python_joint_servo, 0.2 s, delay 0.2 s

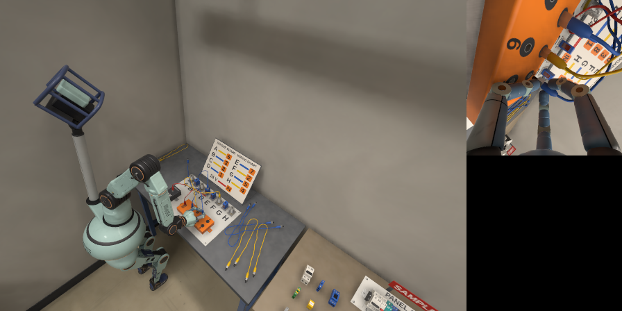R joints 73 32 132 101 68 -165, 296 -341 67, 89 0 -45, 45 2 89, 14, tips 0 -17 143, 13 8 147, -12 6 146. Torso joints 262. Base. Camera -208 -948 1191, 60 48 -64, 67 -74 7
arm.servo_j([1.273, 0.559, 2.311, 1.766, 1.190, -2.879])
arm.gripper.move(0.014)
arm.move_thumb(0.000, -0.017, 0.143)
arm.move_index(0.013, 0.008, 0.147)
arm.move_middle(-0.012, 0.006, 0.146)
torso.move(0.262)
base.move(0.000, 0.000, 0.000)

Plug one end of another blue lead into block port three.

arm.servo_j([1.285, 0.597, 2.308, 1.771, 1.224, -2.909])
arm.gripper.move(0.022)
arm.move_thumb(0.000, -0.045, 0.147)
arm.move_index(0.004, 0.006, 0.143)
arm.move_middle(-0.003, 0.004, 0.143)
base.move(0.000, 0.000, -0.001)
